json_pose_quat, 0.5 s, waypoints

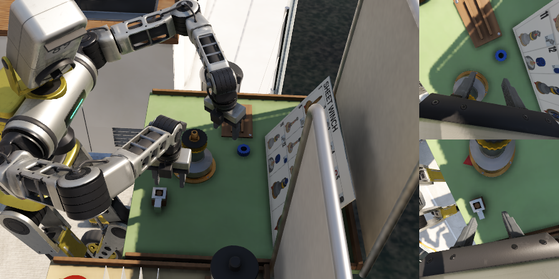R 368 -43 120, 0 6 -100, 99 13 0, 56. L 471 174 126, 6 14 -99, 91 -42 0, 58. Base. Camera 637 -815 1184, -14 66 -74, 97 25 3
{"right": {"position": [0.368, -0.043, 0.120], "rotation": [0.022, -0.661, -0.750, -0.021], "gripper": 0.056}, "left": {"position": [0.471, 0.174, 0.126], "rotation": [0.043, -0.840, -0.536, -0.063], "gripper": 0.058}, "base": [0.000, 0.000, 0.000]}

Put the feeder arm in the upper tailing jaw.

{"right": {"position": [0.330, -0.030, 0.084], "rotation": [-0.001, -0.628, -0.778, 0.001]}, "left": {"position": [0.526, 0.214, 0.062], "rotation": [-0.001, -0.811, -0.585, -0.001], "gripper": 0.059}}
